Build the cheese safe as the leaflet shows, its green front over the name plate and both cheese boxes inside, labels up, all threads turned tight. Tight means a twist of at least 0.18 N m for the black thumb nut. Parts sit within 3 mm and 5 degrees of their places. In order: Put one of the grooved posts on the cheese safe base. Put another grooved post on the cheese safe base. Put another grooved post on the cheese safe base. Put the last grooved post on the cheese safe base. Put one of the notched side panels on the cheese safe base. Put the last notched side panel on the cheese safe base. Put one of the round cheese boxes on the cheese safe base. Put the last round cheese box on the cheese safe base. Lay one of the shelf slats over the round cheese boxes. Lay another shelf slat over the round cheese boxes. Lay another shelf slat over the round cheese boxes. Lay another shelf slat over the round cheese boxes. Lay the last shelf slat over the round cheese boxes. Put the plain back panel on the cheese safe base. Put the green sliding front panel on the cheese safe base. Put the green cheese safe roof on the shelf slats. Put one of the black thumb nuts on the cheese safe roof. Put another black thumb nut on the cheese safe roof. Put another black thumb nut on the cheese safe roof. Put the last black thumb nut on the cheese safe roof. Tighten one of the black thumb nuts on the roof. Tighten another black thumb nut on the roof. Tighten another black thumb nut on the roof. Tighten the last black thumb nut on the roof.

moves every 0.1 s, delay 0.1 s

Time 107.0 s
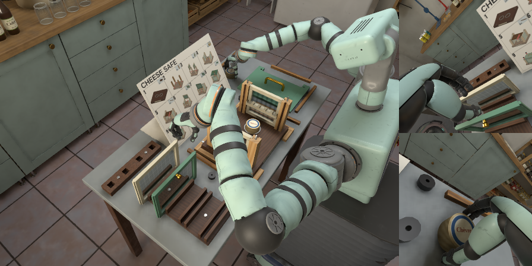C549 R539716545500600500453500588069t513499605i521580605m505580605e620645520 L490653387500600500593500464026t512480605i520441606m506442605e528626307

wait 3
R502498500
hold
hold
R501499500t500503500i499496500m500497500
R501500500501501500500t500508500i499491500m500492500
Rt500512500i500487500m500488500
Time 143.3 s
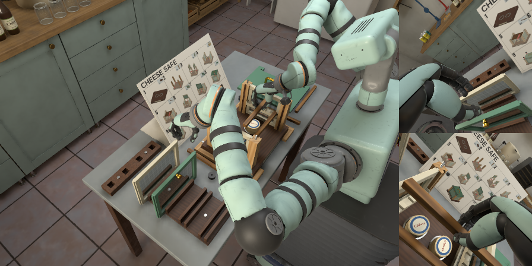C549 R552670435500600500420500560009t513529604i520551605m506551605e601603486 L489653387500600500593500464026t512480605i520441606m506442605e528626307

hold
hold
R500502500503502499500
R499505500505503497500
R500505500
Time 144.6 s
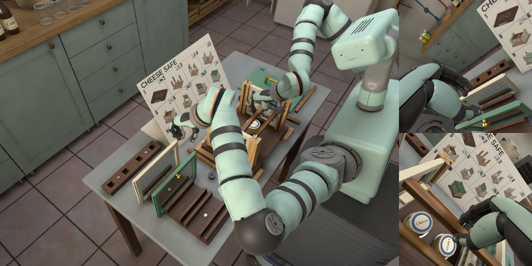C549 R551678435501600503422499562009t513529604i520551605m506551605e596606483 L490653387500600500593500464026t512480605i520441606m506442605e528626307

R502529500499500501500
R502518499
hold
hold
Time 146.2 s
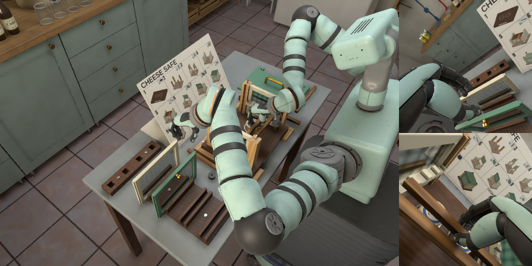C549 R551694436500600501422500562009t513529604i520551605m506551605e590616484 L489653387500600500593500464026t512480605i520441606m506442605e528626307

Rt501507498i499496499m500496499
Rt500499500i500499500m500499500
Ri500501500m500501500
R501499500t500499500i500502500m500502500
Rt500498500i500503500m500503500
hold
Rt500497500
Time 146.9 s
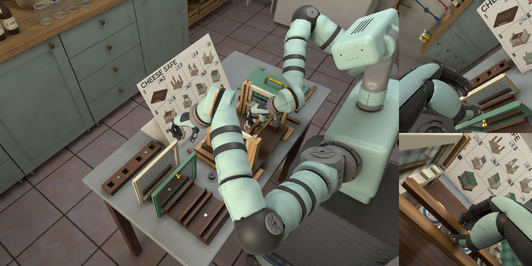C549 R551694436500600500422500562013t512528605i520553605m506553605e590616484 L489653387500600500593500464026t512480605i520441606m506442605e528626307

Ri500500499
Rt500497500i500499500
Rt501497500
R501498501t501497500
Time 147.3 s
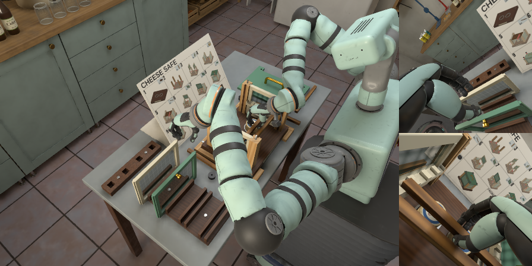C549 R551694436500600500422500562016t512526604i520554605m506555605e590616484 L489653387500600500593500464026t512480605i520441606m506442605e528626307

hold
R501493500
R501485500
R501477503500498500500
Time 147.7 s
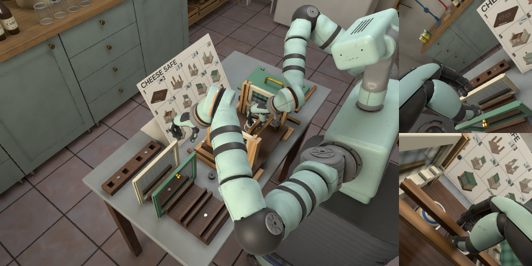C549 R551693436500600500422500562018t513524604i520553605m506555605e591615484 L489653387500600500593500464026t512480605i520441606m506442605e528626307

R502472507500495500500i500501500
R502473515500490501500
R503478524500484501500
R505482531500478500500e534524550
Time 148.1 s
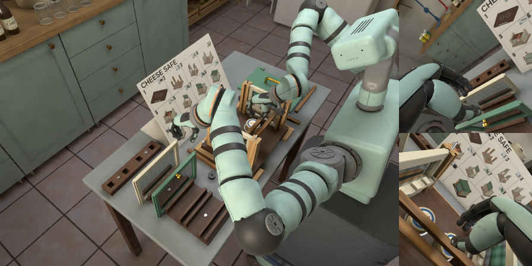C549 R551682439500600500417500555018t513523604i520554605m506555605e598611491 L490653387500600500593500464026t512480605i520441606m506442605e528626307

R507483534499473500500t500501500
R510483535499471500500
R513482534500471500500
R518486531501470500500
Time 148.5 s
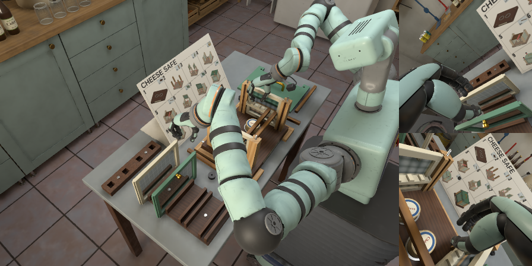C549 R554675454500600499402500520018t513524604i520554605m506555605e616622513 L489653387500600500593500464026t512480605i520441606m506442605e528627307

R521491529500469500500
R523497526500469500500
R526501524500470500500
R527508520499471500500
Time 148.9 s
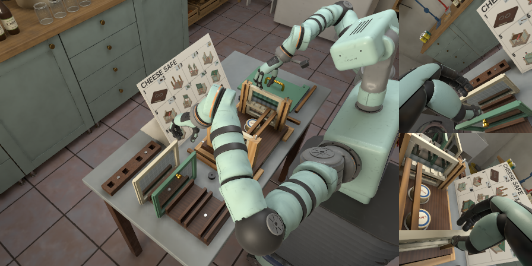C549 R562671467499600500403499474018t513524604i520554605m506555605e639632523 L490653387500600500593500464026t512480605i520441606m506442605e528627307

R527516516499474500500
R527524512500477499500
R526532509500478499500
R522537506500482499500
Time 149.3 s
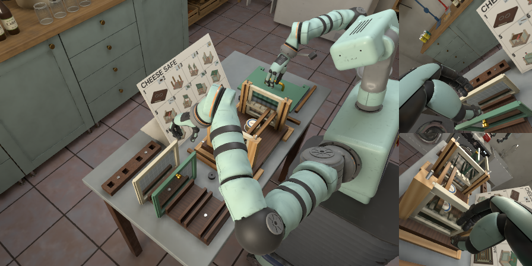C549 R573678474499600500421499439018t513524604i520554605m506555605e655639525 L490653387500600500593500464026t512480605i520441606m506442605e528627307

R516539504500488499500
R512543502500492499500
R511548501500493499500
R510545501501494500500
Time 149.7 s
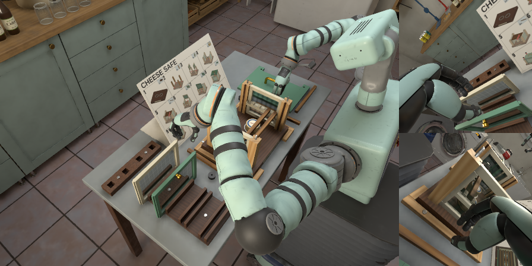C549 R581696477499600499435499424018t513524604i520554605m506555605e661648526 L490653387500600500593500464026t512480605i520441606m506442605e528627307

R509535501501495500500
R506522500500496500500
R503508500
hold
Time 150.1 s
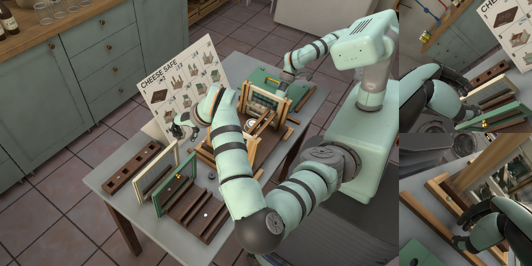C549 R584712477500600499442499419018t513524604i520554605m506555605e662656526 L490653387500600500593500464026t512480605i520441606m506442605e528627307

hold
R500505499501501500500t499497500i500503500m500503500
R500512499502501500500t499496500i500504500m500504500
R500513499
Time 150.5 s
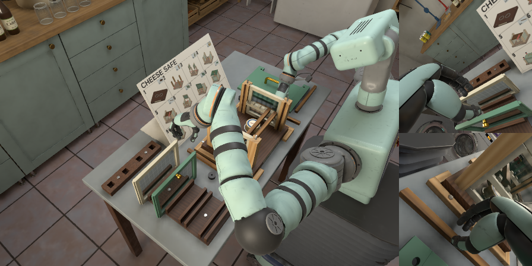C549 R584714477500600500441500419019t513524604i520555605m506555605e662657526 L490653387500600500593500464026t512480605i520441606m506442605e528627307

R501509499
R501504499t500499500
hold
hold
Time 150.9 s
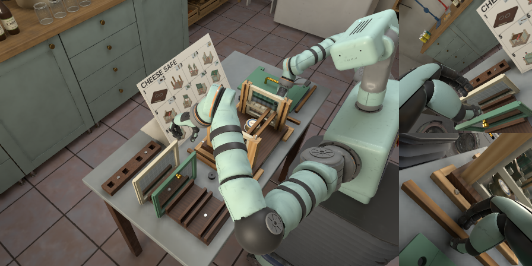C549 R584718477500600501441501419025t512521604i521558605m506559605e661660525 L490653387500600500593500464026t512480605i520441606m506442605e528627307

R501499500t500502500i499497500m500497500
R502500501t500504500i499495500m500495500
R502500500t500504500i500495500m500495500
R501500499t500504500i500495500m500495500
Rt500503500i500495500m500495500
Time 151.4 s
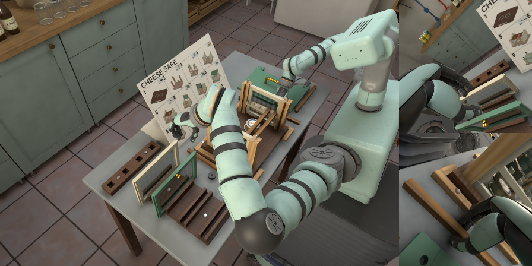C549 R584719477500600501441501419018t513523604i520554605m506554605e661660525 L490653387500600500593500464026t512480605i520441606m506442605e528627307

Rt500503500i500495500m500495500
Rt500503500i500494500m500494500
Rt501500500i500499500m499499500
Rt501506498i499497498m499498498
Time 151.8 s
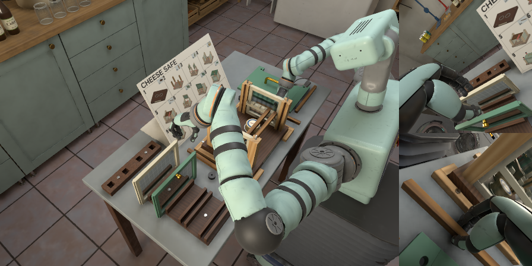C549 R584719477500600501441501419012t513525605i520549606m506550606e661660525 L490653387500600500593500464026t512480605i520441606m506442605e528627307

R501497500t501511497i499496498m499496497
R500489500499501500500t501514496i499494498m500494497
R497479501i499494498
R491467503500504500500t501513496i499493498m500494498
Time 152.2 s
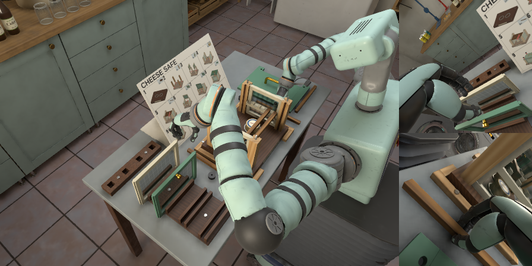C549 R584717477500600500441500420010t513527604i520549605m505549605e662659526 L490653387500600500593500464026t512480605i520441606m506442605e528627307

R485457505500507500500
R480448506500509500500e488475501
R477442507500510500500e486473501
R477441506500511500500e483475500
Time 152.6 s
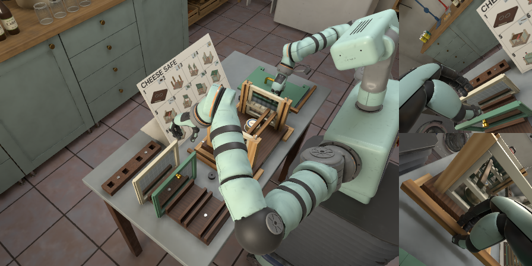C549 R578699479500600500433500425009t513527604i520549606m506549605e658650526 L490653387500600500593500464026t512480605i520441606m506442605e528626307

R478444505500511500500
R477451504500511501500
R476462503500513501500
R470473502500518500500
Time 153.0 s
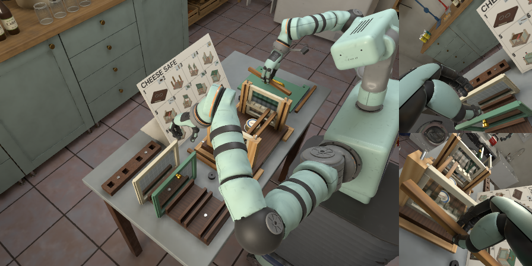C549 R567675482500600500422500438009t513527604i520549606m506549605e651640526 L490653387500600500593500464026t512480605i520441606m506442605e528626307

R464480499501524500500
R462485493501528501500
R464488485500531501500
R471492476501532501500
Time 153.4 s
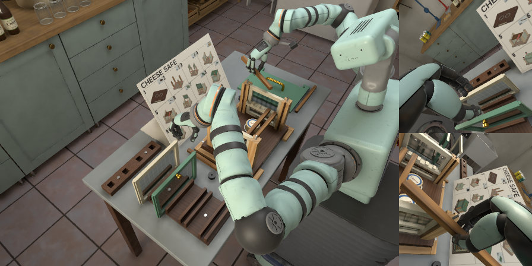C549 R552666481501600500405501467009t513527604i520549606m506549605e637633523 L490653387500600500593500464026t512480605i520441606m506442605e528626307

R479497468501533501500
R488499458501533501500
R496500451501532501500
R503504447501531502500
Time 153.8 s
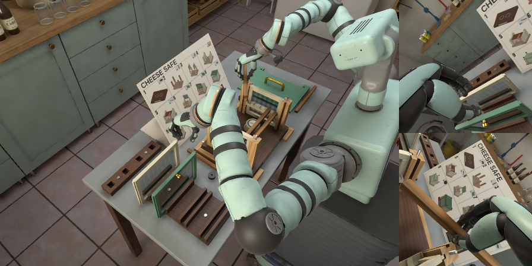C549 R542664467501600500401501516009t513527604i520549606m506549605e620621514 L490653387500600500593500464026t512480605i520441606m506442605e528626307

R508508445500528502500
R511510452500522501500
R512510463500516500500
R508506481499509500500
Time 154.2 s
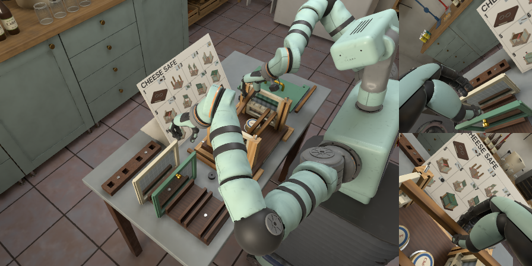C549 R544668445500600501416499555009t513527604i520549606m506549605e604605493 L489653387500600500593500464026t512480605i520441606m506442605e528626307

R504501495
hold
R501498501500500500500
R501499500
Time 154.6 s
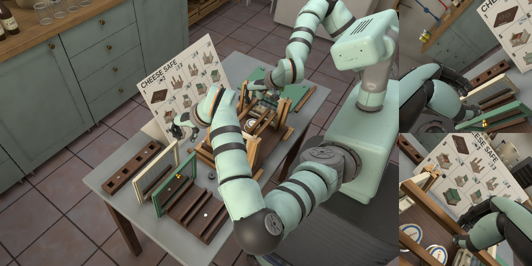C549 R546670440500600500421500561009t513527604i520549606m506549605e601603486 L490653387500600500593500464026t512480605i520441606m506442605e528626307

R501503499499501503500
R501508499497502505500
R502508501498501504500
R503506503
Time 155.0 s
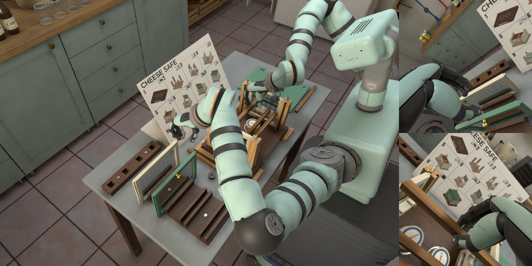C549 R545672439496600498422498562009t513527604i520549606m506549605e601604487 L489653387500600500593500464026t512480605i520441606m506442605e528626307

R503506503
R502509501501500499500
R501516499502500498500
R500523498503500497500
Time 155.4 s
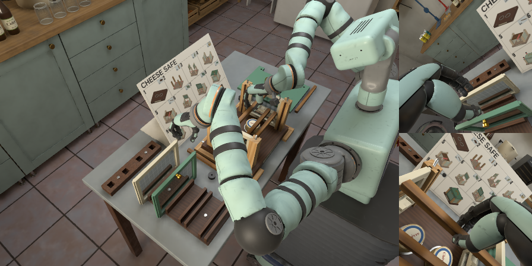C549 R546676440495600499422497562009t513527604i520549606m506549605e599605487 L490653387500600500593500464026t512480605i520441606m506442605e528626307

R500529499
R501530500
R502518500
R503505500
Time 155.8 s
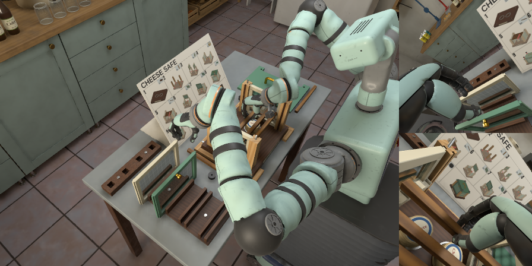C549 R545689440498600501422498562009t513527604i520549606m506549605e593611485 L489653387500600500593500464026t512480605i520441606m506442605e528626307

hold
hold
R501500500
R502502500
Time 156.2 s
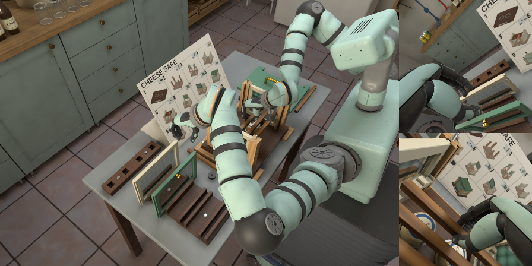C549 R546690440498600501422498562009t513527604i520549606m506549605e593612485 L490653387500600500593500464026t512480605i520441606m506442605e528626307

R502504501
R502504501
R501504500
R501503500
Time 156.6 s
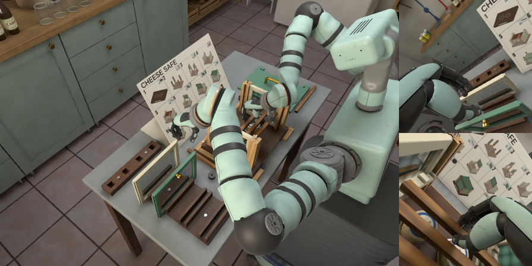C549 R546692440498600501422498562009t513527604i520549606m506549605e592613485 L489653387500600500593500464026t512480605i520441606m506442605e528626307

hold
hold
Rt501510497i498494498m499495498 L503502504500504500500t500498500i500502500m500502500
Rt500503499i499498499m500498499 L504507508499508501500
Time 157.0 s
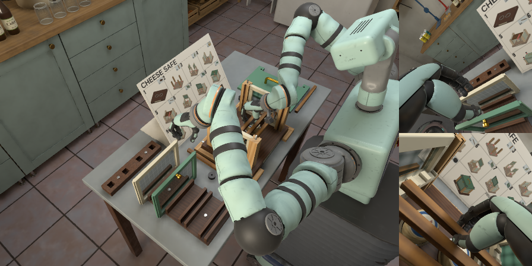C549 R546693440498600501422498562009t513527604i520549606m506549605e591614485 L489653387500600500593500464026t512480605i520441606m506442605e528626307

R501498500t500499500i500501500m500501500 L506512512499513501500
Rt500499500 L508517515499517501500
R501498500t500499500i501502500m500502500 L509521517498521501500
R501496501t500498500i500503500m500503500 L511524518498524501500
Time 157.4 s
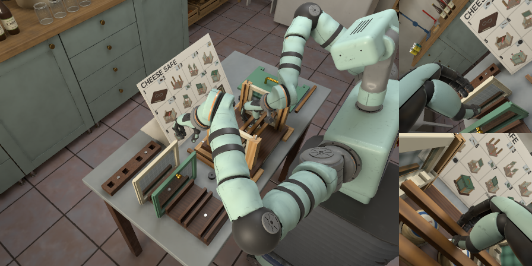C549 R545693440498600501422498562012t513525604i520550606m506550606e591614485 L491659392499600498585500447022t512478605i520443606m506444605e527627308

R501488501t500497500 L513526518499526502500
R502479501 L514526516499526502500
R506471506t500499500i500502500m500502500e514488509 L515526513499526502500
R509464514t500501500i500502500 L515526511499526502500
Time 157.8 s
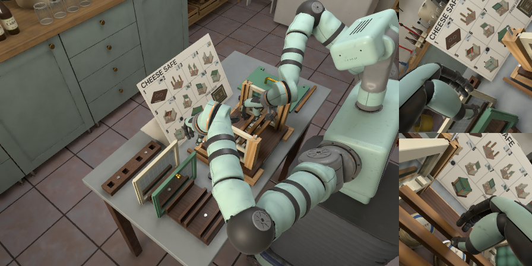C549 R545689440498600501422498562018t512523604i520553606m506553606e594611485 L496671399496600496559500419022t512478605i520443606m506444605e525630309

R514458523 L516526509500526502500
R518455529 L517527507500526502500
R518457529 L517526504500526502500
R518463529 L518526502500526502500
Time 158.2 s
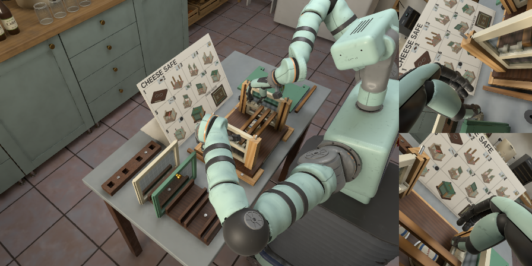C549 R551671449498600501422498562019t512523604i520555606m506555606e608603494 L502684403491600498523500403022t512478605i520443606m506444605e523634310

R520474534500499499500 L519527500500526503500
R524482541 L519527498500526503500
R528485548 L520526496500526502500
R530485552 L521526493500526502500
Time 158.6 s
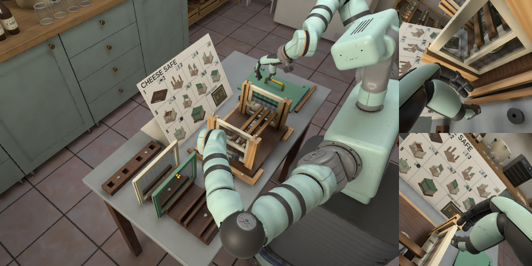C549 R559659464498600501421498561019t512524604i520555606m506555606e627602506 L510696404487599502483500401022t512478605i520443606m506444605e522638310

R531484553500500499500 L520525491500525503500
R531483553 L519523490501524502500
R531484552501499499500 L517519491501519501500
R530486551 L512513493500514501500
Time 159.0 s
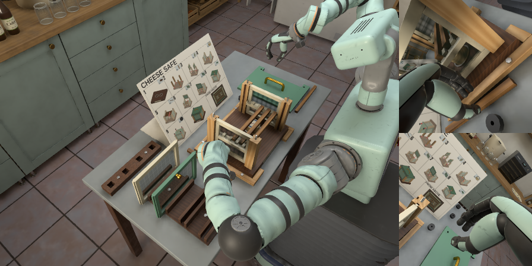C549 R572653488498600500421498561019t512524604i520555606m506555606e654610515 L518708401486599509448500415022t512478605i520443606m506444605e521643309

R527492548 L507506496500508501500
R525500543500500499500
R520506535 L501499499
R515509526
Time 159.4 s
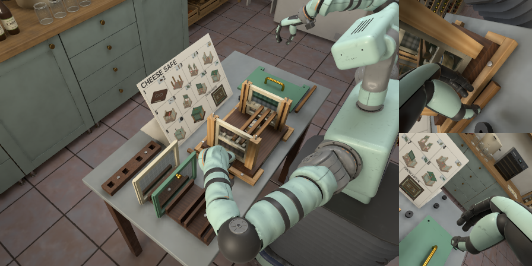C549 R583650509499600500420499560019t512524604i520555606m506555606e674619515 L521712399486598511437500422022t512478605i520443606m506444605e521645309

R509506514
hold
hold
hold
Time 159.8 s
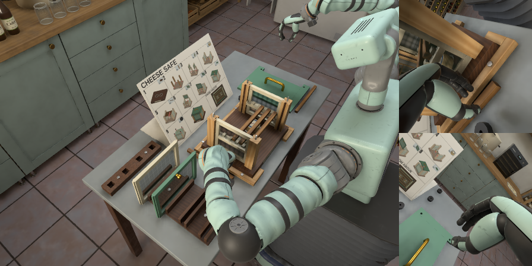C549 R587653516499600500420499560019t512524604i520555606m506555606e679622514 L522712399486598511437500422022t512478605i520443606m506444605e521645309

hold
R501499499
L500499500
R500499499
hold
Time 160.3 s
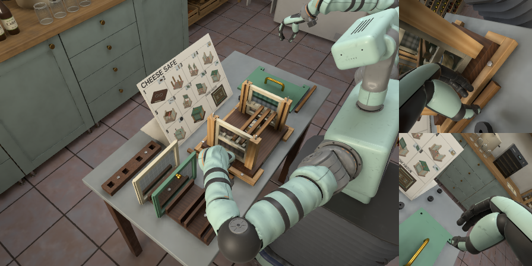C549 R587653516499600500420499560019t512524604i520555606m506555606e679622514 L521712399486598511437500422022t512478605i520443606m506444605e520645309

hold
hold
L502501499
L502504499
L501507499
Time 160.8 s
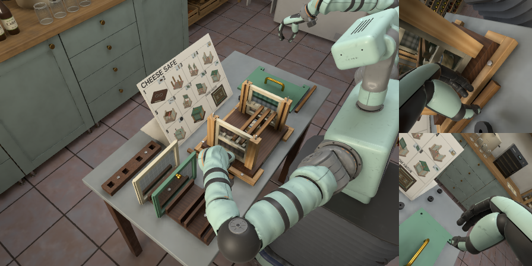C549 R587653516499600500420499560019t512524604i520555606m506555606e679622515 L521712399486598511437500422022t512478605i520443606m506444605e520645309

L501509500
L501507500
L500505499
L499502497
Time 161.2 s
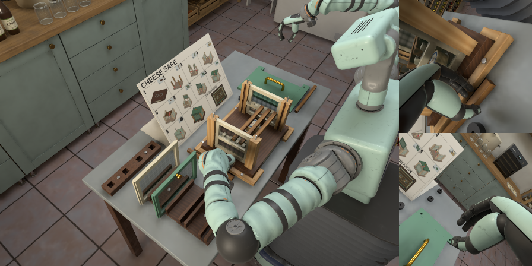C549 R587653516499600500420499560019t512524604i520555606m506555606e679622515 L522716399486598511437500422022t512478605i520443606m506444605e520648310

L499500497
L499499497
L498499497
L497499495
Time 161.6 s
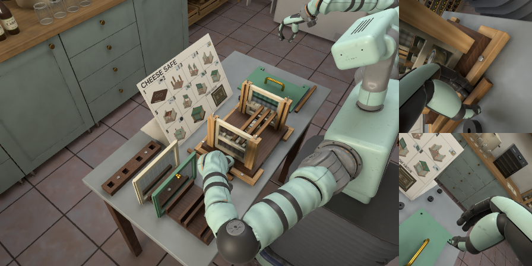C549 R587653516499600500420499560019t512524604i520555606m506555606e679622515 L521717398486598511437500422022t512478605i520443606m506444605e520648309

L497498495
L500498498
L503498502
Le497500504
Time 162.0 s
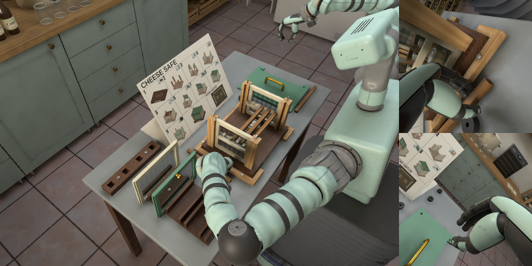C549 R587653516499600500420499560019t512524604i520555606m506555606e679622515 L520717397486598511437500422022t512478605i520443606m506444605e521647309

L502499501
hold
hold
L500500498500503500500t500496500i500505500m500503500
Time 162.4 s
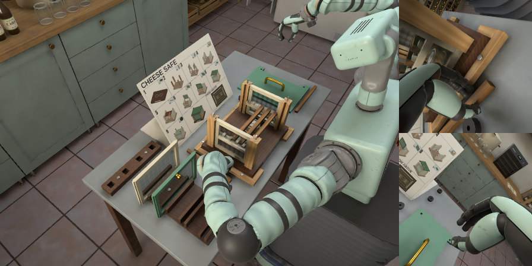C549 R587653516499600500420499560019t512524604i520555606m506555606e679622515 L520717398486598511437500422022t512478605i520443606m506444605e520647309

L499502498500505500500t500493500i500507500m500505500
L499502499i500508500m500505500
L501502499500501500500t500493499i500508499m500506499
L501501499t500498499i500503499m500506500
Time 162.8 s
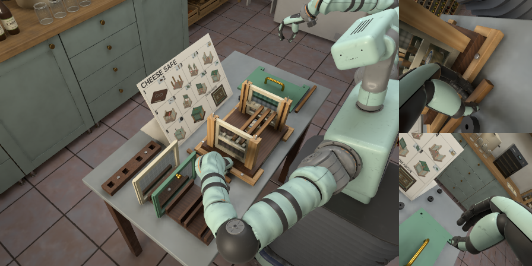C549 R587653516499600500420499560019t512524604i520555606m506555606e679622515 L520718397487598511434500425012t512473605i520449606m506448605e520648310

Lt501495499i499504499m500501500
Lt501490497i499506498m499502499
Lt502484495i498508497m499504497
Lt502483495i498509497m499506497
L501498500t502484495
L501490500t502485495
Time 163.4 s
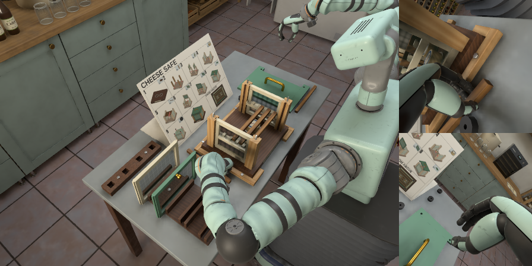C549 R587653516499600500420499560019t512524604i520555606m506555606e679622515 L520719397487599511433500425009t512472605i520451606m505450605e520648310

L501480500
L501468499
L501457499
L501448500
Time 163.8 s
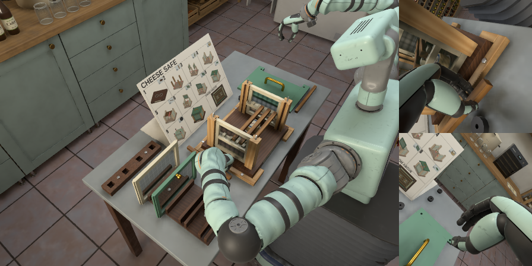C549 R587653516499600500420499560019t512524604i520555606m506555606e679622515 L520711397487598511434500425009t512472605i520451606m505450605e521643309

L500445501
L500449505500498499500
L500455511500494499500
L499458521500487500500
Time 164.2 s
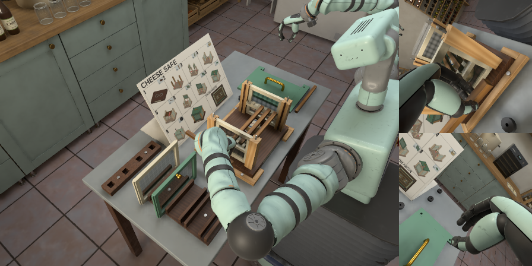C549 R587653516499600500420499560019t512524604i520555606m506555606e679622515 L520688398487599511435500424009t512472605i520451606m505450605e525634307

L500460531500481500500
L503465538500476500500
L505471542501473500500e474506537
L508478541501472500500e477499543
